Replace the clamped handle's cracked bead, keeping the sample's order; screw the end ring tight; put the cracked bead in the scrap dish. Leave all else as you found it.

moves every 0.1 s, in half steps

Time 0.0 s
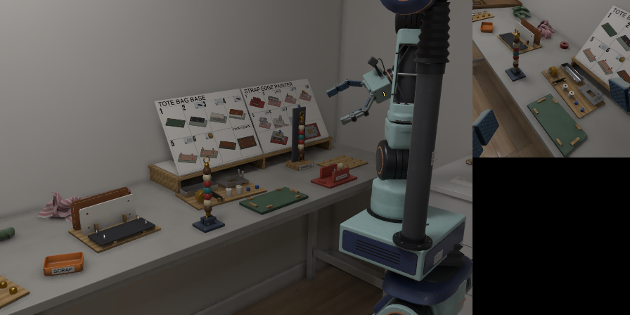C518 R579582635413548508486459590138e609510557

hold
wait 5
Re510500496
hold
hold
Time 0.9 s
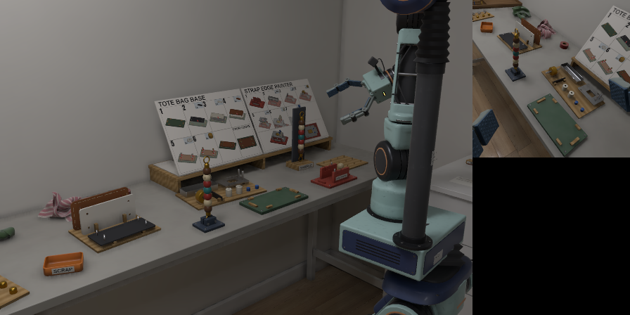C518 R579582635413548508486459590138e610510557

hold
Re510500496
R500500500500500500460
R485502495500500500460
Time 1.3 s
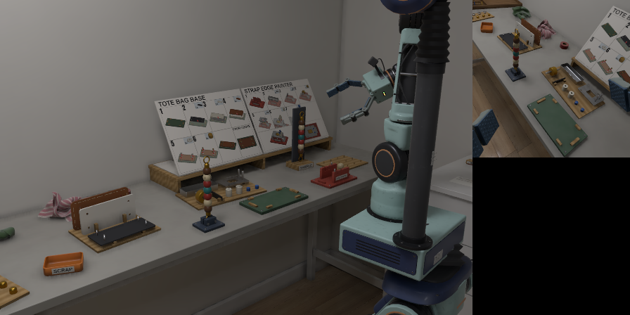C518 R579582635412548508486459590135e611510556

R466504490499500498460e522502470
R442504482500498493460
R422508475502496487460
R409510471502496480460
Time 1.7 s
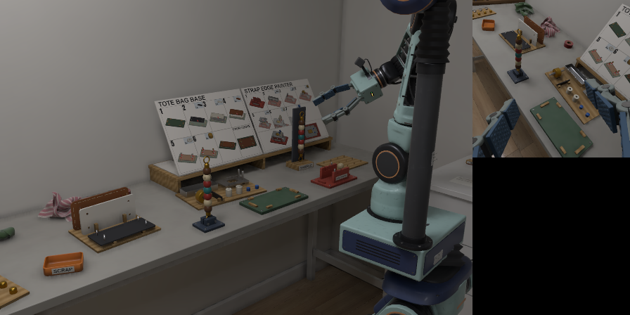C518 R567584632415552507483460590083e617510548

R401512469501494471460
R398512468502494466467
R397512467503492463500
R397512467503492463500
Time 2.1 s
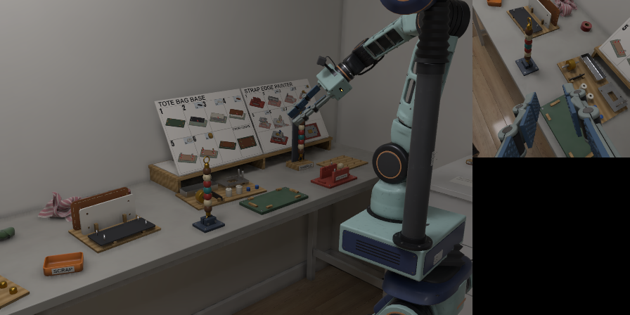C518 R545586626430571503469465588036e619511543

R396512468503492463500
R398512468504490465500
R398512468504490465500
R398512468502492466500
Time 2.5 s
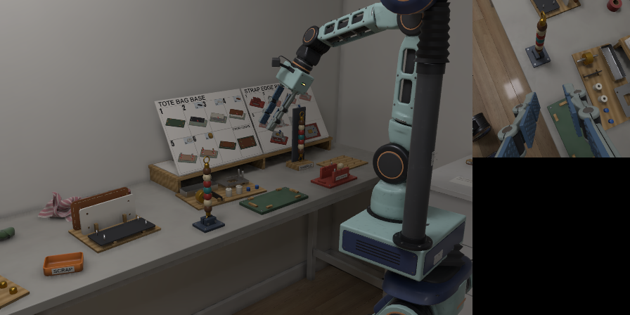C518 R523589620453588501454475585036e608510551

R400514467501492464500
R400514467501492464500
R400512467502492466500
R401512469503492467500
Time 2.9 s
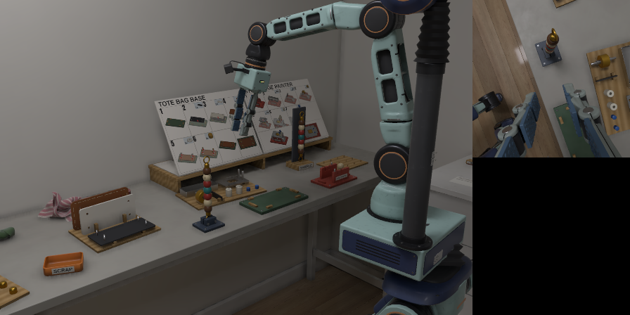C518 R501592614480598499443489582036e587512565

R401512469503492470500e371546539
R408518472501494476500
R422524475501496486500
R448530485501498494500
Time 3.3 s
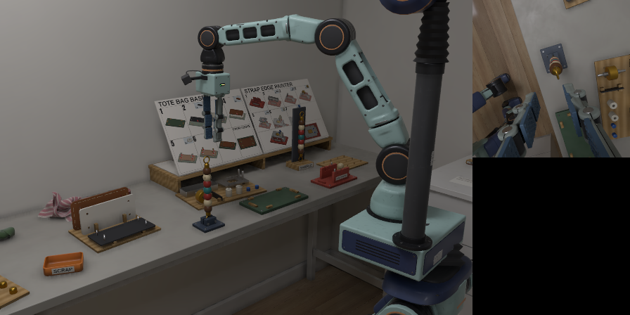C518 R481595608499600500439500579036e562523572

R477534493
R494526499
R501510502
hold
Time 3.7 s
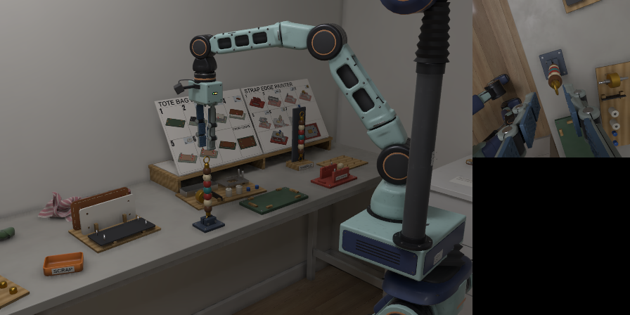C518 R478601607500600500438500579036e559525573

hold
R500516507499498498500
R497534514
R496544512
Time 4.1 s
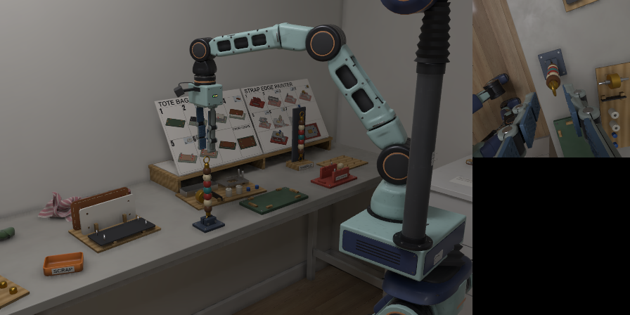C518 R478604609501600500438500578036e558526574

R499544503
R502538499
R500528500
R498516501
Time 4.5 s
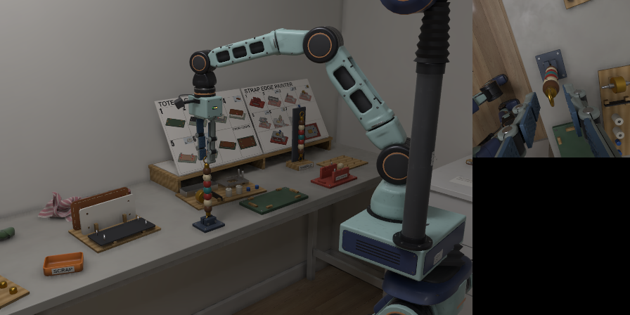C518 R477612609501600500438500578036e557527574

hold
hold
R500500500500500500464
hold
